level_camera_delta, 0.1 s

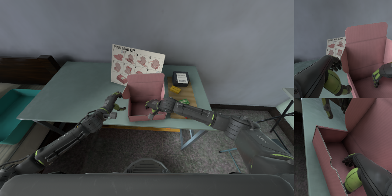R 33 637 363, 0 100 0, -63 0 78, 77, tips 14 2 125, 21 96 126, 4 93 124, -13 97 122, -27 97 106. L -143 525 369, 49 75 45, 14 44 -89, 61, tips 15 -9 125, 20 -87 125, 4 -84 125, -12 -84 121, -27 -86 110. Base. Head 0 53. Camera 1434, 0 79 61, 100 0 0

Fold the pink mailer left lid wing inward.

R504514496499500500505t501497500i500500500m500504501r500500500l500501500 L533496503504492497485t500487499i501507500m500504499r500504500l500504500 B500500500
